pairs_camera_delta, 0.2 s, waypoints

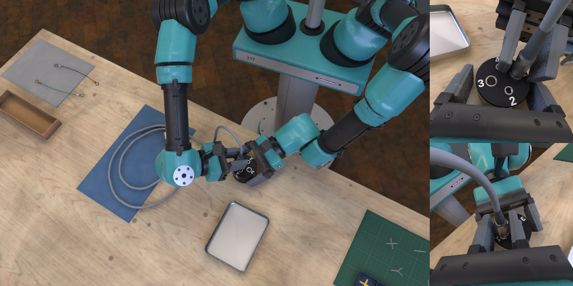R 69 43 998, 94 -9 33, 24 85 -46, 26. L 85 74 1035, -80 56 21, -43 -78 45, 84. Camera 979, -8 -46 -88

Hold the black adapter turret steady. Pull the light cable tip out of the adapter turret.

R: position x=-8 y=+1 z=-1 rotation rx=+0.0 ry=+0.1 rz=-0.1 | L: position x=+8 y=-4 z=+0
